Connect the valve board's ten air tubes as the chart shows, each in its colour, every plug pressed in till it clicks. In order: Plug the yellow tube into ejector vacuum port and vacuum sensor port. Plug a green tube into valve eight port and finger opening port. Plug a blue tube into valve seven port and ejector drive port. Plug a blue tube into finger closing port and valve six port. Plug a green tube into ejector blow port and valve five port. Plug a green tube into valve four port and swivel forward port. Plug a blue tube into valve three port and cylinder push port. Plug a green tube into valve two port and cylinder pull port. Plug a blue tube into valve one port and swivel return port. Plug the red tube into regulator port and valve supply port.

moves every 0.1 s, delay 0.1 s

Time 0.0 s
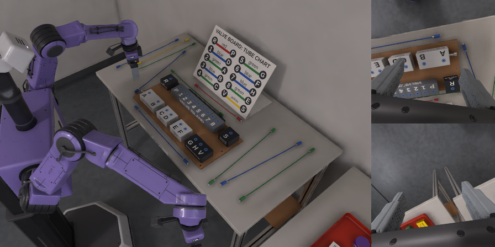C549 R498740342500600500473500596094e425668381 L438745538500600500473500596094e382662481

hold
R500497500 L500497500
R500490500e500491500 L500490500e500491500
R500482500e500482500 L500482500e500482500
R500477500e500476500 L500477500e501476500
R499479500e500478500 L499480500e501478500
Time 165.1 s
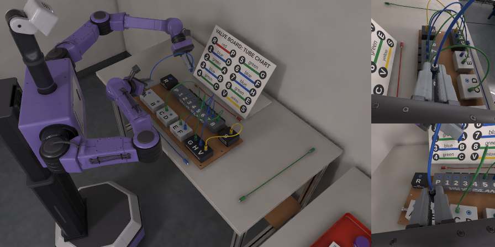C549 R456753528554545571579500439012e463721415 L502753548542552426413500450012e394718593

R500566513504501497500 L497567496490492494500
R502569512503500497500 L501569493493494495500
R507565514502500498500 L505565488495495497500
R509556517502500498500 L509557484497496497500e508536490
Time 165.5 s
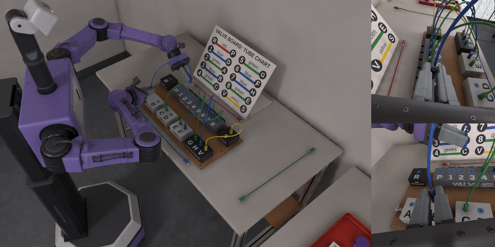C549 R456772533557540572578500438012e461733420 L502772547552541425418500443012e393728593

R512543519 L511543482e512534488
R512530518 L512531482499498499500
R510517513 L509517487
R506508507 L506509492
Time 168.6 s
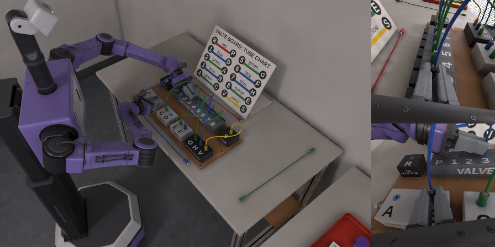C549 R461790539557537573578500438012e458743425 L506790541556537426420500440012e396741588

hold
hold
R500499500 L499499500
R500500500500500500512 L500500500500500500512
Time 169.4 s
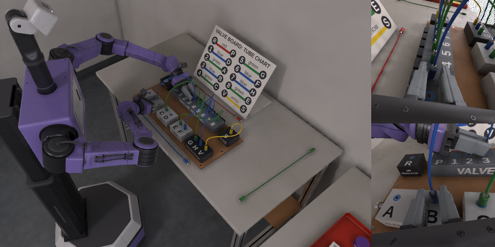C549 R461790539557538573579500438024e458743425 L506790541555538426420500440024e396741588

R495495493 L495494506
R490486486 L490485513501500500500
R488472481498500501500 L487471518502501501500
R487459480497499503500 L487458520503502502500
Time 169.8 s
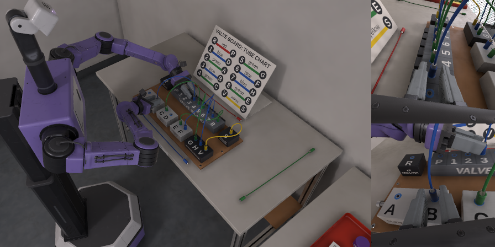C549 R459787537557539573579501438024e459741423 L504787543555538426420500440024e394739590

R491445483496499504500 L489445517504503503500
R494436486495499504500 L493436514506504504500
R498430489493498505500 L497430510507506505500
R501428490491498506500e507455487 L500428509509507506500
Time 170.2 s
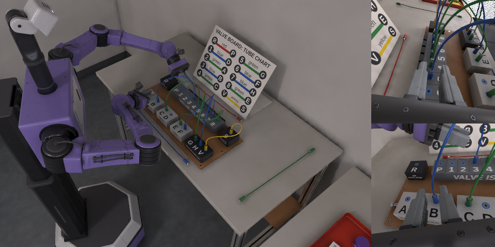C549 R457770532555544571579501439024e462729419 L501770548551544426418501443024e391730593

R505432489488497508500 L502433510512509508500
R509439487485496510500 L504441512515511510500
R511451485483495512500 L505453514518512511500
R512462483482495513500 L506463516520513511500
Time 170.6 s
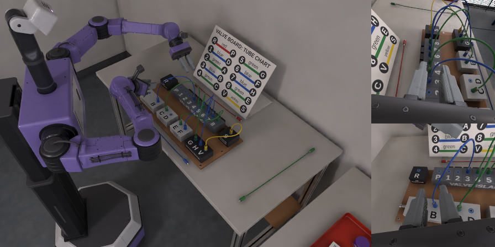C549 R459752528548558566581500441024e464717414 L502752551540557428412500452024e396719592

R512472483482495513500 L507472517521513510500
R513479482481495513500 L507479517521513510500
R513484482481494513500 L506485517522514509500
R513488482481494512500 L506489517522514508500
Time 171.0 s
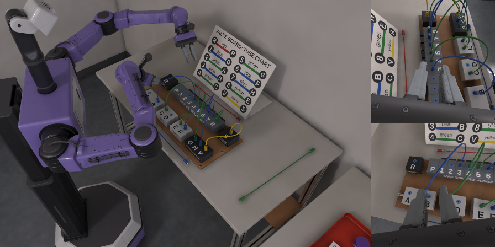C549 R463745523536575555584500446024e463709412 L504744556524574438407500464024e407709584

R513491482481494512500 L506492517522514507500
R512494482481495511500 L506494517522513506500
R511496483482495511500 L505496516520512505500
R509497485485496509500 L505497514518511504500
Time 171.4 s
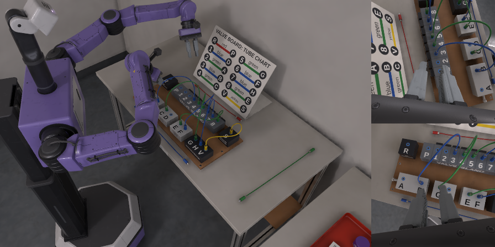C549 R466742518524588542587500450024e462704412 L506742561512587453403500477024e417703574

R507499490489497506500 L503499510513508503500
R504499494
L501500502
hold
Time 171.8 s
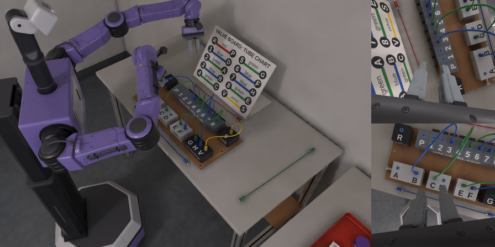C549 R468742515518592534588500453024e461702414 L506742564506592462401500483024e421701567

hold
hold
hold
B505500494
B515500484
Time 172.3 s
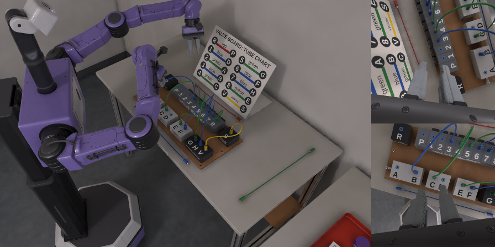C549 R468742515518593533588500453024e462702414 L507742564506592462401500484024e422701567

B527499472
R505502499 L505503498 B538499461
B548498451
R504502498500501501500 L504502497 B556497443
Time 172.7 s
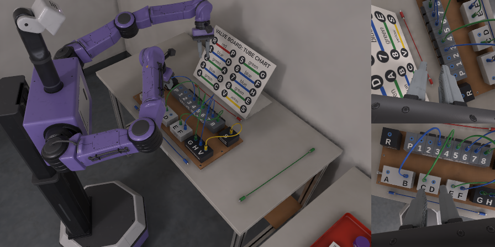C549 R483742509521592532584499446024e470702406 L525742554504592462400501492024e446701563

B563496435
B568496430
B571495427
R501500498 B571495426
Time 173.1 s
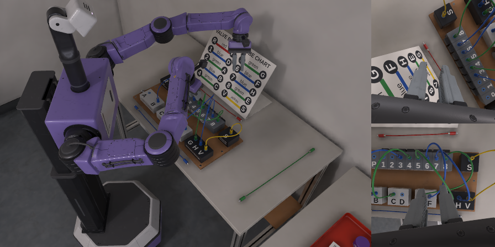C549 R514742489526593527572500431024e483702390 L564742525496592462401500510024e489701548

B571495427
B568496431
L498498499 B563496435
B556497442
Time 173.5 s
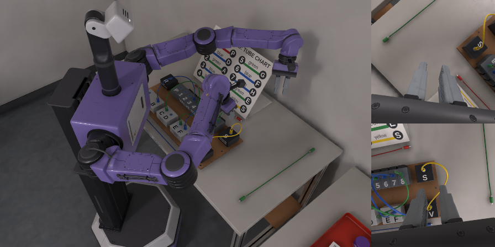C549 R545742461531593521557500418024e493702371 L601742486488592464405500530024e530702524

B548497450
L498498501 B538498461
R498499502 B527499472
L497498503 B516499486
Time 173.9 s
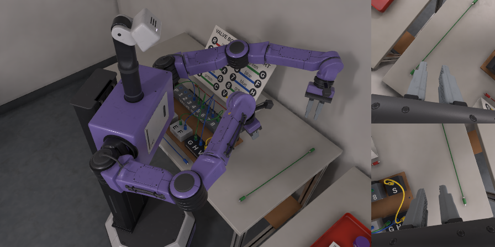C549 R561742439533593517545501411024e497702358 L620742457484593466409500542024e552701506

R497498505 L497498505 B506499491
B500499487
L498498503 B499499479
R499499499 B500499479
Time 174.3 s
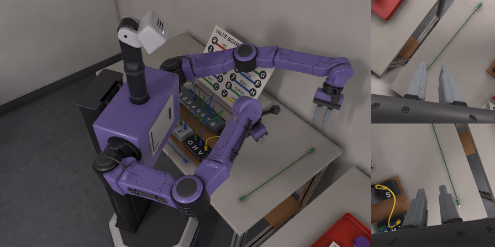C549 R562742436534593516543500410024e496701357 L622742452483592466411500545024e555701503

hold
hold
R500500502500499500500
hold
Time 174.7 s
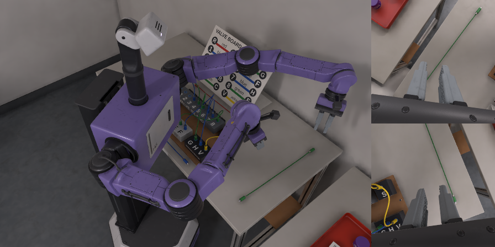C549 R562742431534593515540500408024e494702355 L622742446482593467412500548024e556701501

R499500501
hold
hold
hold
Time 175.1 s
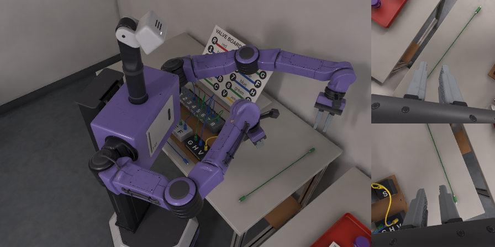C549 R561742431535593516541500409024e494702355 L621742446482592466412500548024e556701501

hold
hold
hold
hold
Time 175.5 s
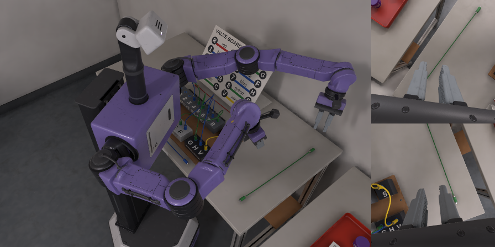C549 R561742432534593516541500409024e494702355 L621742447482592466412500548024e556701501

R498500495498499504500 L503500504504503498500 B500500500
R496501490496498509500 L506501509508506495500
R494502484493496514500 L510502514513509492500
R493503480492495517500 L513503517517511490500
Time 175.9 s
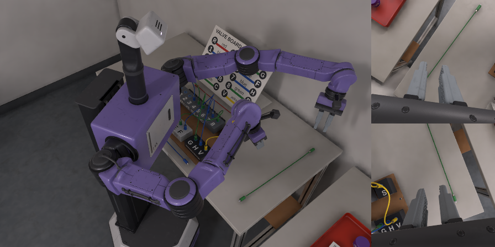C549 R561742430530594514542500409024e494700356 L622742448483594471414500550024e556701498

R492505477490495519500 L515505519519513488500
R492506476490495520500 L516506520519513487500
R491509476489495521500 L516509521519514486500
R491511476489494521500 L516511522519514485500
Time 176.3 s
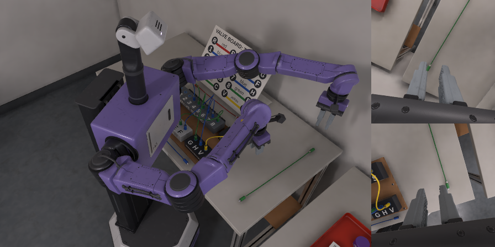C549 R559744424511599506546500411024e495696360 L627744453492599489421500561024e555700494

R490515477488494521500 L516516521518514484500
R491520476488494520500 L516520521518514483500
R491529476487495520500 L516530521517514483500
R491539476487495519500 L516539520516514483500
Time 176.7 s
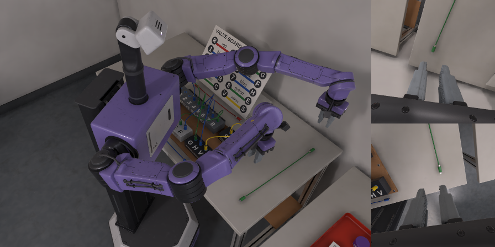C549 R556749417490599494552500414024e497695367 L631748459508599508430500571024e555698499

R492552479489496517500 L514553517513512485500
R494564483491496514500 L511565513510510487500
R496572487493497510500 L508573510507507490500
R497576491495498507500 L505576507505506493500
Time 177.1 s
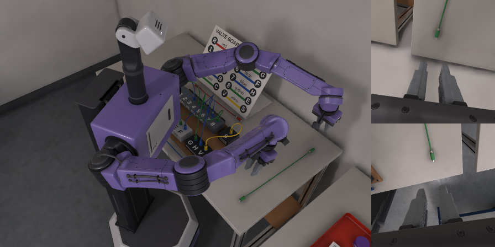C549 R554764411473595483555500417024e501701372 L636764465525595520439500579024e556702505

R497573494496498504500 L503572505503504495500
R497567496497499503500 L502566503502503496500
R498555497 L501555502
R499543498 L500543501
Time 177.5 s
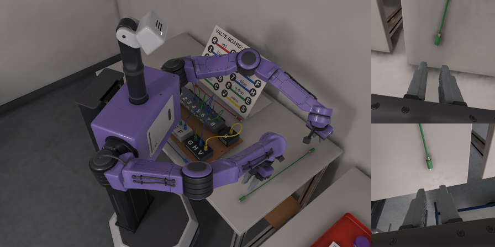C549 R553785409468592478557500418024e504712375 L637785466531593522442500582024e558711505

R499528499 L500528501
R499515500500500500500
hold
hold
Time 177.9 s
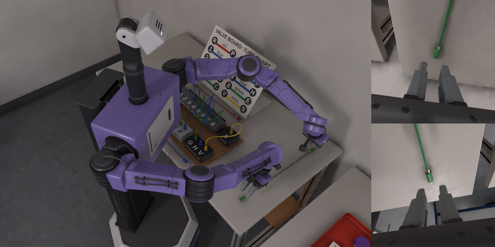C549 R553794408468592478557500418024e505717375 L637794467532592522443500582024e558715505

hold
R500508501500499500500 L498509500501502500500
R500517502 L497517501501503500500
R500526503 L496526502501504500500
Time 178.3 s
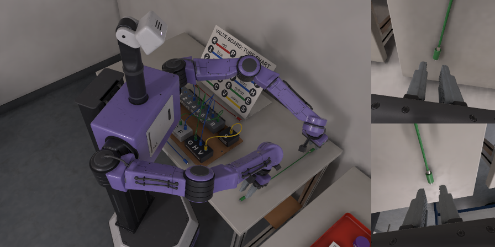C549 R553795409468592478557500418024e505718376 L637795467532592522443500582024e558716505

R500529503500499500500 L496528502
R500527503 L497527502500502500500
R499523502 L498522501
R499515501 L499515500
